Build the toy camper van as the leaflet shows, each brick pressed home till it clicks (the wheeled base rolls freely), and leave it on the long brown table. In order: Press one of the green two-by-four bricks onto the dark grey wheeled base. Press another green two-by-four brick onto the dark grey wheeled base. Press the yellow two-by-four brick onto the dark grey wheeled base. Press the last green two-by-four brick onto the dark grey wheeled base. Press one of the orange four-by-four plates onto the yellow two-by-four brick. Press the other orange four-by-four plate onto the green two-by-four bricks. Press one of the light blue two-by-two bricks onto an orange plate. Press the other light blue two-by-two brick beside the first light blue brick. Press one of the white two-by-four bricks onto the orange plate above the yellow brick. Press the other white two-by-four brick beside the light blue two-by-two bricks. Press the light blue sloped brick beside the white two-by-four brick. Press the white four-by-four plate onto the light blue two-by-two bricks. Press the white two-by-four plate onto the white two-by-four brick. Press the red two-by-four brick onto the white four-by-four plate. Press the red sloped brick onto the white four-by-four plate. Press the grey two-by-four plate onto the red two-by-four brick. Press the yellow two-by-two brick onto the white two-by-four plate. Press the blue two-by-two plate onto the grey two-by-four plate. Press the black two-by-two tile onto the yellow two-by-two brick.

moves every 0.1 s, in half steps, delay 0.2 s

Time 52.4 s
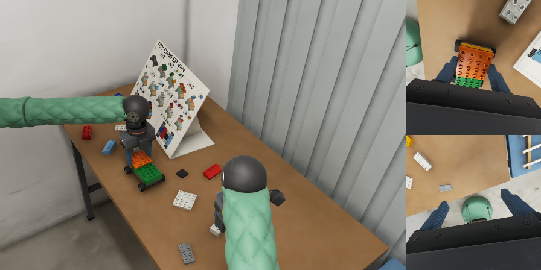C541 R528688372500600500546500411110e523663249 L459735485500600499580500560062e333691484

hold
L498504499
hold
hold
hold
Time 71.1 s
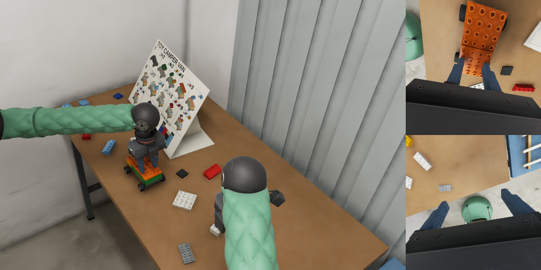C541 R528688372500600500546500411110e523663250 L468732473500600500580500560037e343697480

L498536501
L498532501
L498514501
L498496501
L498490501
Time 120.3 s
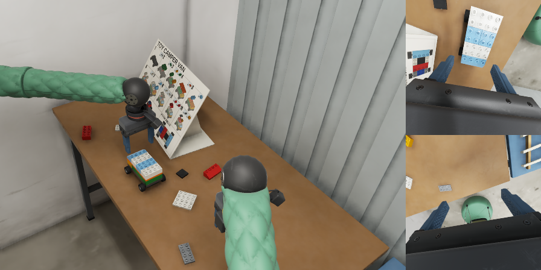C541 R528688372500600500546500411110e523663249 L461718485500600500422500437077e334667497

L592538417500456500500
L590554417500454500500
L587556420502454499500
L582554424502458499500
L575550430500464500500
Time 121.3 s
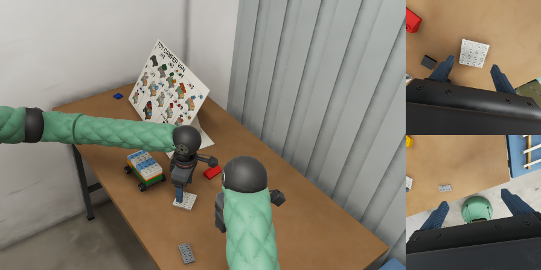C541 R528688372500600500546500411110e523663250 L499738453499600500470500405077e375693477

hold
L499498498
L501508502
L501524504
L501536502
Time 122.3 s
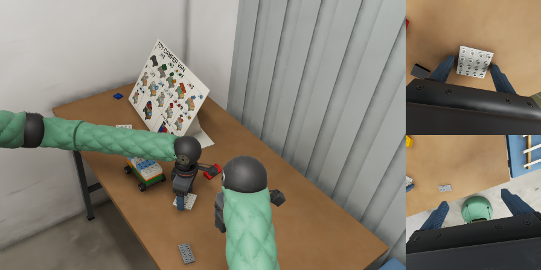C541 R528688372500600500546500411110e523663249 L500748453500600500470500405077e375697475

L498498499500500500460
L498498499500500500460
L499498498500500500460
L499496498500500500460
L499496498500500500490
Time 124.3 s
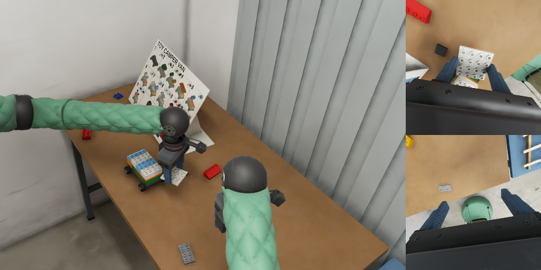C541 R528688372500600500546500411110e523663249 L486723462501600500445500417062e362684487

L422502548501542502500
L447512532500528500500
L470518517500516500500
L487516504
hold
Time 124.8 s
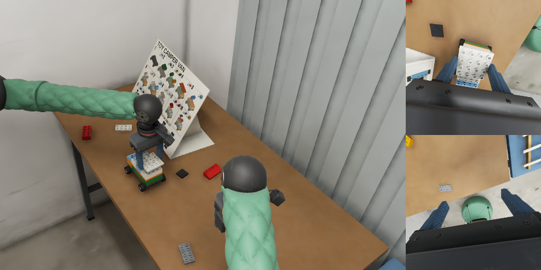C541 R528688372500600500546500411110e523663249 L470725472500600500421500438062e345676493

hold
hold
L499498498
L499500496
L501502496
L501502496
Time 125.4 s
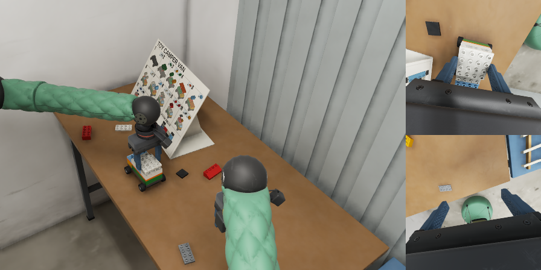C541 R528688372500600500546500411110e523663249 L468727473500600500421500439062e344676493

L499502498
L499504498
L502502499
L502500501
L502504499
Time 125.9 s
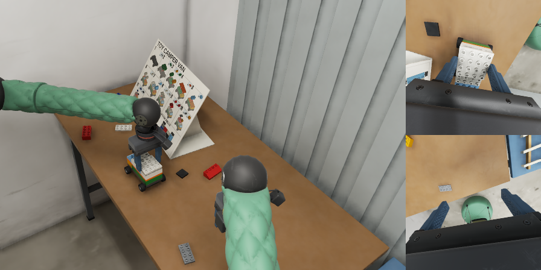C541 R528688372500600500546500411110e523663249 L469728473500600500421500439062e344676493

L502508499
L499508498
L498508499
L499506498
L499504496
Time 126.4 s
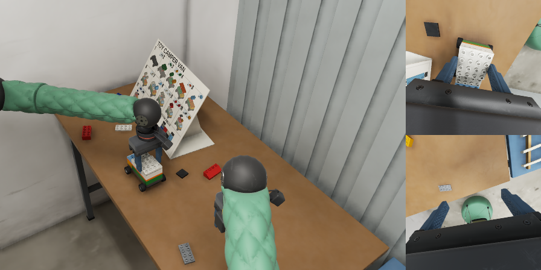C541 R528688372500600500546500411110e523663250 L469728473500600500421500439062e344676493

hold
hold
hold
L499496498
hold
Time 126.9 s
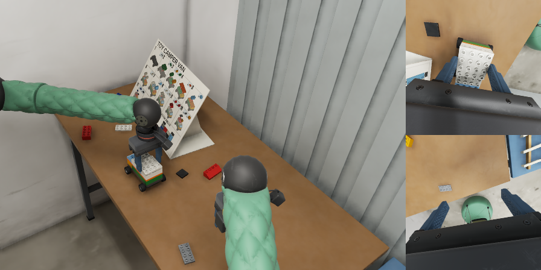C541 R528688372500600500546500411110e523663250 L469728473500600500421500439062e344676493

hold
hold
L499496496500500500521
hold
hold
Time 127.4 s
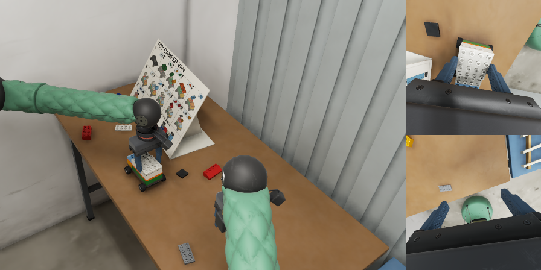C541 R528688372500600500546500411110e523663249 L469728473500600500421500439062e344676493

hold
hold
L499484498
L499470498500500500460
L499470498500500500460
L498486499500500500460
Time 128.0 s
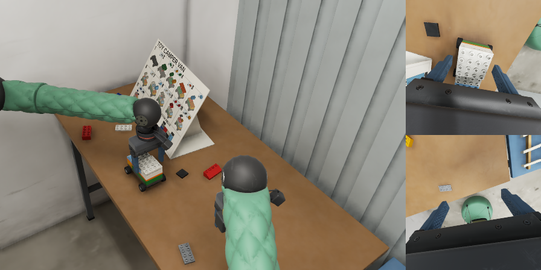C541 R528688372500600500546500411110e523663249 L469728473500600500421499439083e344676493

L499496498500500500471
hold
hold
hold
L497502497
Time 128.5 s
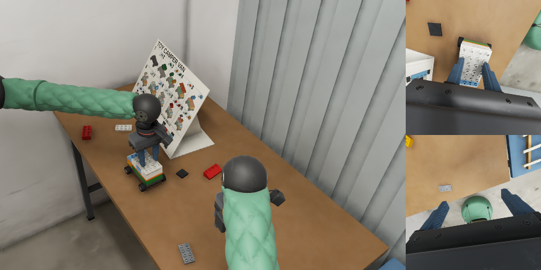C541 R528688372500600500546500411110e523663249 L469724473500600499421499439037e344675494

L497508497
L499516498
L499520498
L499522498
L499526498
L499528498
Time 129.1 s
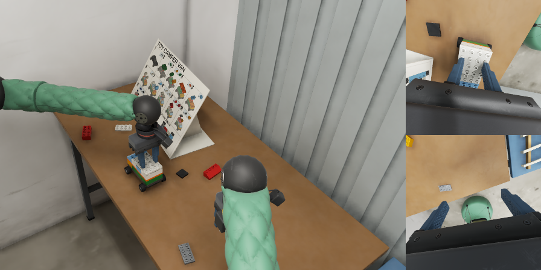C541 R528688372500600500546500411110e523663249 L469726473500600500421500439037e344676493

L498530499
L498532501
L498534501
hold
hold
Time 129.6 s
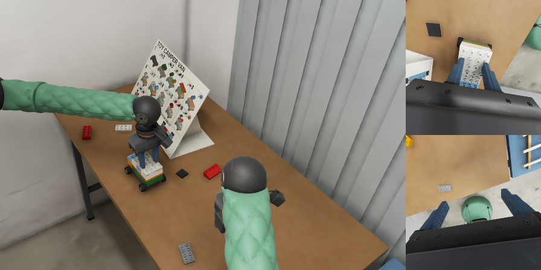C541 R528688372500600500546500411110e523663250 L469727473500600499421499439037e345676493

L498514499
L498496499
L498490499
hold
hold
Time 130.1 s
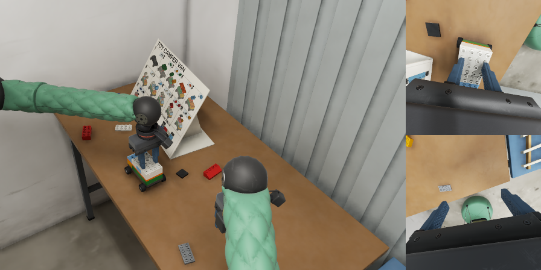C541 R528688372500600500546500411110e523663250 L469727473500600500421499439037e344676493

hold
L499494496
hold
hold
L502498499
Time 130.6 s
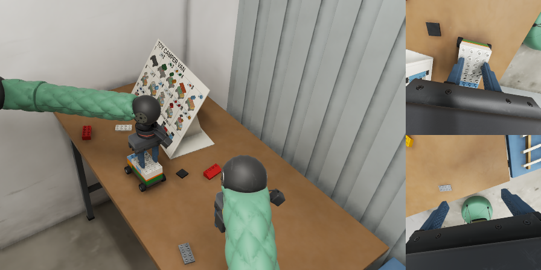C541 R528688372500600500546500411110e523663249 L469726472500600500421500439037e344676493

hold
hold
hold
L493476506502502499540
L487458520502504499500
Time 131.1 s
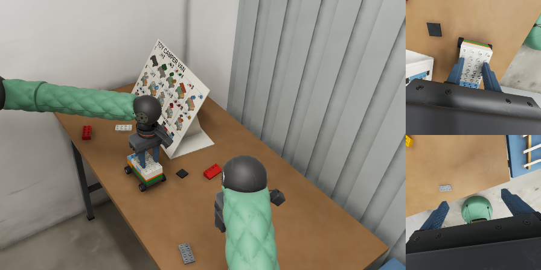C541 R528688372500600500546500411110e523663249 L469726473500600499421499439037e344676493

L472466554500510500500
L458490585500516500500
L447508605500522500500
L444516614500526500500
L446520614500528500500
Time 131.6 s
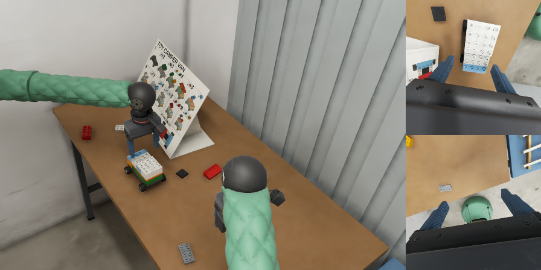C541 R528688372500600500546500411110e523663249 L463721486500600500416500446077e338670496

L444520616500530500500
L445520612502530499500
L444520614502530499500
L446518614502530499500
L444518614500528500500
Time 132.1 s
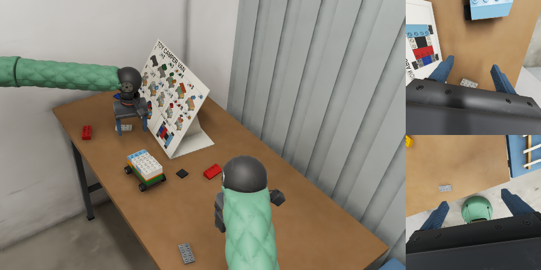C541 R528688372500600500546500411110e523663249 L447728518500600500404499472077e322659499

L451524602500522500500
L456530586502518499500
L473536552
L484536525502506499500
L495522506
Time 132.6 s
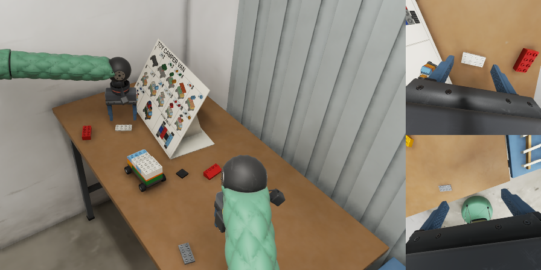C541 R528688372500600500546500411110e523663249 L436734541500600500400500490077e318656500

hold
L499496498
hold
hold
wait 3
L499494496
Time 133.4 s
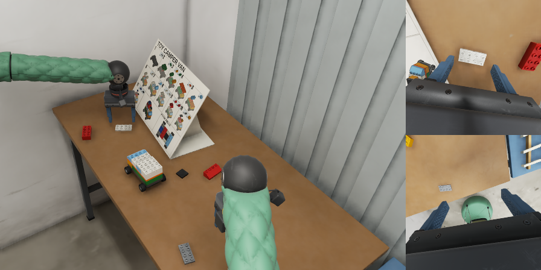C541 R528688372500600500546500411110e523663249 L435739543500600500400500492077e318657499

hold
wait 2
L500512500
L502528501
L502538501
L500534500
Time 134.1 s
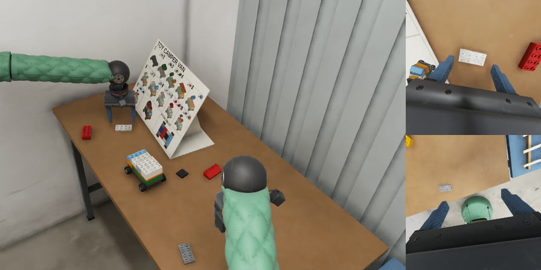C541 R528688372500600500546500411110e523663249 L435740543500600500400500492077e318658499

L497526497
L497512497
L498502499
L499498498
L499496498500498500460
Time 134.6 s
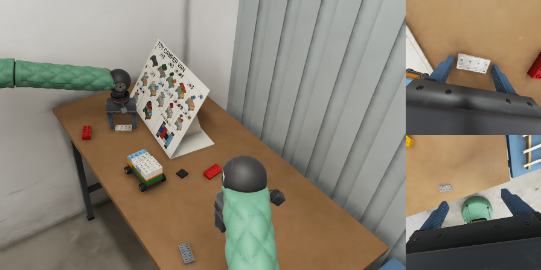C541 R528688372500600500546500411110e523663249 L435748544500600500400500492077e320661498

L499496498500498500460
L499496498500500500460
L499496498500500500460
L498496499500500500490
L498496499502500499490
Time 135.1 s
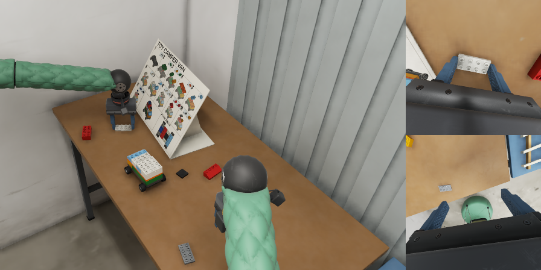C541 R528688372500600500546500411110e523663249 L435748544500600500400500491062e321662498

L499496498502500499490
L499496498
hold
hold
hold
hold
